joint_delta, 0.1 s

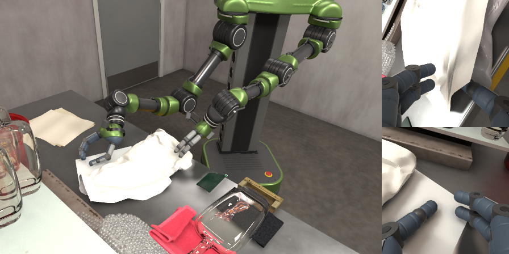R joints 56 37 75 49 -78 40, 598 -788 778, 67 -60 -44, -53 -80 28, 22, tips 0 -19 145, 12 20 146, -12 20 146. L joints -50 71 20 24 -75 10, 584 -476 789, 43 -71 -55, -69 12 -71, 26, tips 0 22 145, 12 -21 146, -12 -21 147. Torso joints 335. Camera 1350 -570 1403, -83 13 -55, 11 99 7

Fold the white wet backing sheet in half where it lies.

R496514470504499485508t500492502i500501500 L500510472500511494510t500511502i500500500m500500500
